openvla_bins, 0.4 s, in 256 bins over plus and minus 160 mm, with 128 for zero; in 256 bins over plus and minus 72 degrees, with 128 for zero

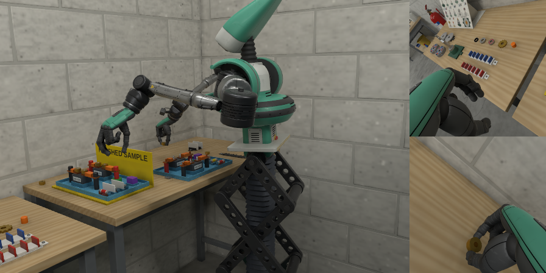R -199 29 1867, 2 98 21, -79 -12 61, 11, tips 15 27 124, 15 63 125, 6 45 63, -10 42 56, -22 42 51. L -282 43 1213, 3 98 20, 92 -11 37, 36, tips 15 -21 125, 23 -72 126, 7 -72 126, -10 -40 66, -22 -39 59. Base. Camera 502, -3 -98 -20

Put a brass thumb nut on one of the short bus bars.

154 127 62 128 128 128 0 128 128 128 128 128 128 128 128 128 128 128 128 128 128 128 128 128 128 128 128 128 95 128 128 128 128 128 128 128 128 128 128 128 128 128 128 128 128 128 128
